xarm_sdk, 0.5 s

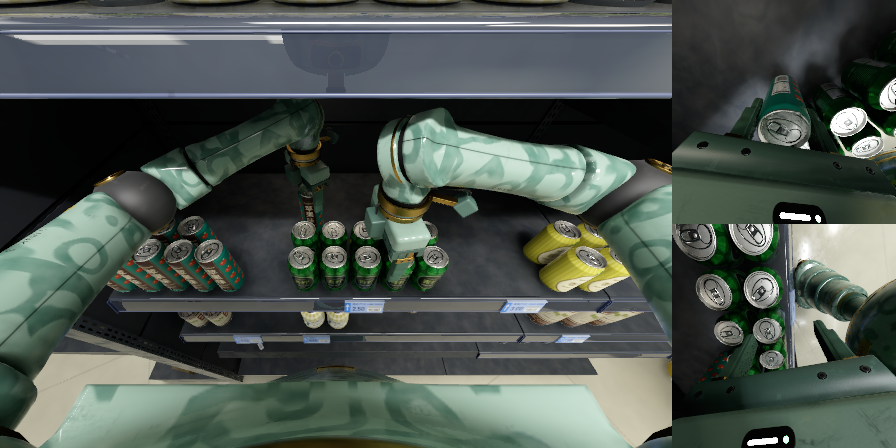R 309 -91 177, 0 0 -100, -99 -17 0, 79. L 498 63 131, 0 0 -100, -80 -60 0, 57. Base. Head 0 50. Camera 89 -1 525, 64 0 -77, 0 -100 0
right.set_servo_cartesian([309.5, -91.0, 177.5, -179.9, 0.1, -80.5])
right.set_gripper_position(613)
left.set_servo_cartesian([498.1, 62.9, 131.4, -180.0, -0.2, -53.4])
left.set_gripper_position(444)
base.move(0.0, 0.0, 0.0)
head.move(0.0, 50.0)

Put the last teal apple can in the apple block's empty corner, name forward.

right.set_servo_cartesian([309.2, -90.4, 177.5, -179.9, 0.0, -80.5])
left.set_servo_cartesian([440.7, 184.3, 132.9, -180.1, 0.0, -47.1])
left.set_gripper_position(365)
base.move(0.0, -0.2, 0.0)
head.move(-0.1, 50.0)
